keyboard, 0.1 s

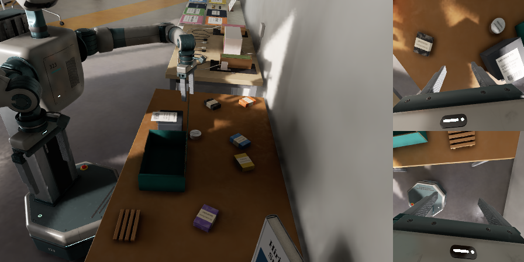R -390 601 586, 0 100 0, -29 0 -96, 128. L -5 681 1232, 7 100 -6, -38 -3 -92, 80. Base. Camera 787, 3 59 81, 100 -5 0

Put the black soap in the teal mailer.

L> d22 f2 w14 e5 l1
